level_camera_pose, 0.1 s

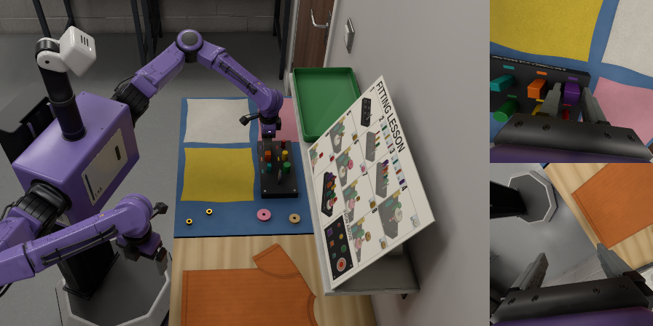R -236 1116 642, -1 100 0, 92 1 -38, 94. L 103 1316 1254, 1 100 0, -5 0 100, 40. Base. Camera 1367, 1 75 66, 100 -2 0
R441779410499600500592501462094 L526829563501600500495500600040 B500500500

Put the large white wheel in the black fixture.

L526828563502600500495500600040
